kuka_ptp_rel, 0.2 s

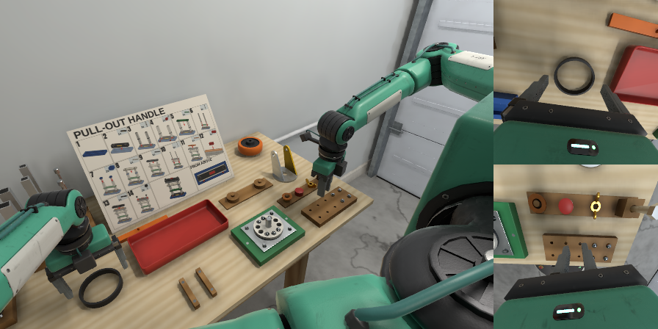R joints 85 44 -107 123 74 -75 72, 443 -162 63, 1 0 -100, 18 -98 0, 24. L joints 80 62 -98 89 86 -72 25, 595 445 48, 0 -1 -100, -4 -100 1, 106. Torso joints 608. Base. Camera 103 403 598, 64 -51 -58, -64 -77 -2

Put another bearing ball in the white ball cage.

R: PTP_REL {A1 -0.77, A2 4.62, A3 -0.45, A4 1.39, A5 -1.39, A6 0.72, A7 1.49}
L: PTP_REL {A1 -0.04, A2 -0.04, A3 -0.01, A4 -0.08, A5 0.01, A6 0.04, A7 -0.04}
